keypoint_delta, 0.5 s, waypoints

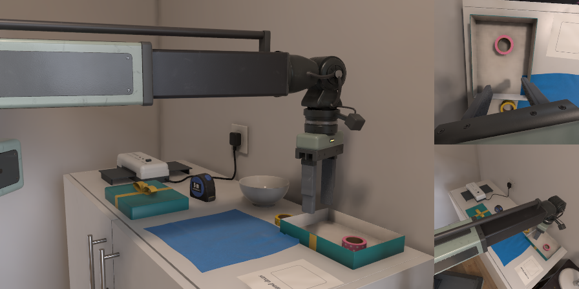R 205 259 811, 0 100 -1, -67 0 -74, 64. Camera 330, 0 17 99, 100 0 0

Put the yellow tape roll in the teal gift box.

R449500566506500493489499510
